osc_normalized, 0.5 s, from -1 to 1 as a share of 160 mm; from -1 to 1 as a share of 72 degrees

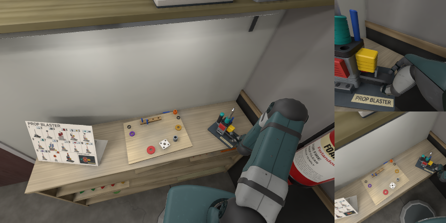R 565 -177 39, 39 27 -88, 57 -82 0, 25, tips 15 19 125, 15 74 126, 7 44 74. Base. Head 11 51. Camera 15 187 927, 61 12 -78, 19 -98 0

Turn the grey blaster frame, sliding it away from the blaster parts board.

[0.000, 0.002, -0.004, 0.000, 0.000, 0.000, 0.72, 0.001, 0.053, -0.001, 0.000, -0.046, 0.000, 0.000, 0.000, 0.000, 0.000, 0.000, 0.000, 0.000, 0.000]
